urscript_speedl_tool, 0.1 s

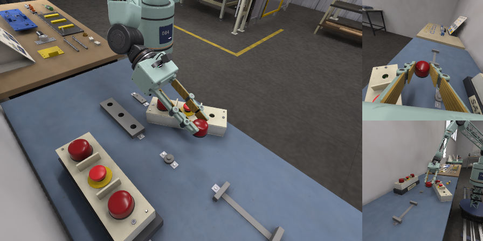R 81 425 391, 69 49 -52, -58 -5 -81, 51. Base. Camera 569, 6 74 68, 100 -8 0

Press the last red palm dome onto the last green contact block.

speedl(in_tool([0.021, -0.271, -0.003, 0.61, -0.01, -0.28]), a=5)
rq_move(194)
set_base([0.000, 0.000, 0.00])
